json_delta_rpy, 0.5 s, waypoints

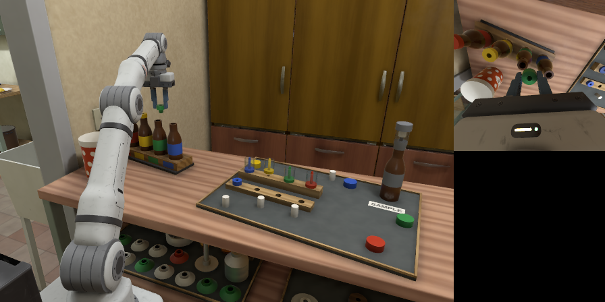R 642 195 1372, 0 1 -100, 26 -96 -1, 31. Base. Camera -334 -500 1662, 85 37 -38, 39 -92 -1

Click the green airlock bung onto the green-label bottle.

{"arm": {"position": {"x": 0.1, "y": 19.7, "z": -23.4}, "grip": 0.00}, "base": {"forward": -0.1, "left": 0.0, "turn_left": 0.0}}
